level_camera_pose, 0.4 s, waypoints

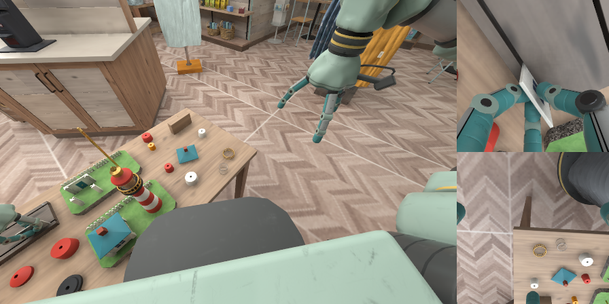R 217 256 325, 0 100 0, -92 0 -39, 142, tips 0 -82 147, 71 41 147, -71 41 147. L -650 555 108, 0 100 -1, -76 1 65, 5, tips 0 13 147, 6 -4 147, -9 -6 146. Base. Camera 1338, 0 79 62, 100 0 0
R554564331500600500408500461142t500500500i500500500m500500500 L337639277500600499424501565005t500500500i500500500m500500500 B500500500

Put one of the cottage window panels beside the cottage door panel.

L337638277500600499424501565018t500476487i477515480m526516480
